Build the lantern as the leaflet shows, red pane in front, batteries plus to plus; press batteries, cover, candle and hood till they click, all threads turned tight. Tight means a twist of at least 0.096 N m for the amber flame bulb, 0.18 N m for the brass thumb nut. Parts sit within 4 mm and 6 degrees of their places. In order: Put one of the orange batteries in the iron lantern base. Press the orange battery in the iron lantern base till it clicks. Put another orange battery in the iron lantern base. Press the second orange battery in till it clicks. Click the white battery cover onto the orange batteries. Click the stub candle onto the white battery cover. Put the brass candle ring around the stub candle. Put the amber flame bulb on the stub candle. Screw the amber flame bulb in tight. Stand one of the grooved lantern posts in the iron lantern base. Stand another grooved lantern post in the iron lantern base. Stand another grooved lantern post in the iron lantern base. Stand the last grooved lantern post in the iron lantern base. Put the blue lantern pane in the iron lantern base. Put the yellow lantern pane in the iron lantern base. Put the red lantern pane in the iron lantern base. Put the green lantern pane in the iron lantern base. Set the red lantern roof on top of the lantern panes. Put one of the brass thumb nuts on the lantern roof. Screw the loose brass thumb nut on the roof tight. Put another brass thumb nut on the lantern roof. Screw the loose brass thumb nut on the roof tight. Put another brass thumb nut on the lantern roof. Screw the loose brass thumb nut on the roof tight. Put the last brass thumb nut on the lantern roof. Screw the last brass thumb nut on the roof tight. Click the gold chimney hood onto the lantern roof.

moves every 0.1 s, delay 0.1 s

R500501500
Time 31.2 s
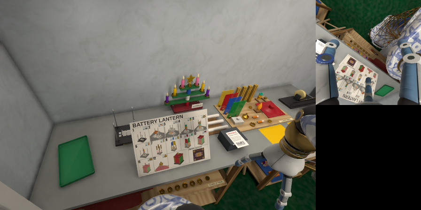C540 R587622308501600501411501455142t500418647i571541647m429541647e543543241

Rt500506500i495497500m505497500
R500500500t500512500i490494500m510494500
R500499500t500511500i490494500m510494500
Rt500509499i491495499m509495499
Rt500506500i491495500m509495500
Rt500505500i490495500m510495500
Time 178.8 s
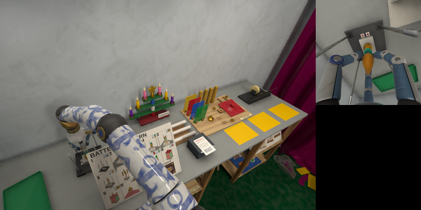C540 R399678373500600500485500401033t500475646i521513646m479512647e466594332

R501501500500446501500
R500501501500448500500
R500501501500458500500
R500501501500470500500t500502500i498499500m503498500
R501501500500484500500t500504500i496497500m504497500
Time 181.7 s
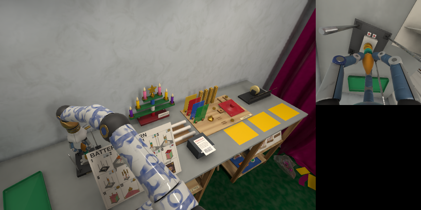C540 R399679373499600499518500402023t500480646i516509646m483511646e467594333

R500501499500554499500
R500501500500552500500t500510496i486494493m513490493
R500501500500542500500
R500501500500530499500t500507497i489496495m510493495
R500501500500516499500t500502499i496498499m504498499
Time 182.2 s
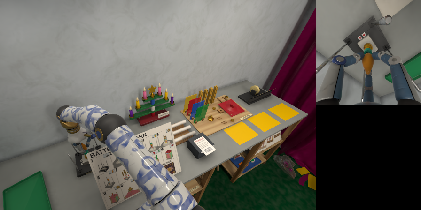C540 R399679373499600499432499427022t500480646i516509646m483511646e464593330

Rt500499500i501500500m500501500
Rt500499500m499501500
R500501500t500498500i502501500m498501500
Rt500498500
Rt500498500i502501500m498501500
Ri503502500
Rt500499500m498500500
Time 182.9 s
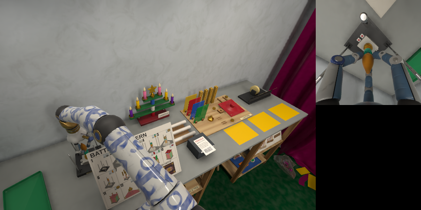C540 R399679372500600499422499437029t500477646i519510647m481513647e464593329

Rt500499500i502502500
hold
hold
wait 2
R500501500500487500500
R501501500500473501500
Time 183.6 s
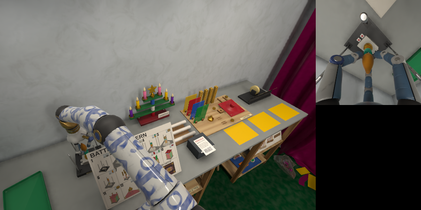C540 R399679373500600499423499436033t500475646i521512647m479513647e464593329

R501501500500460501500
R501500501500451500500
R500501501500447500500
R500501500500446501500
R501501500500446501500
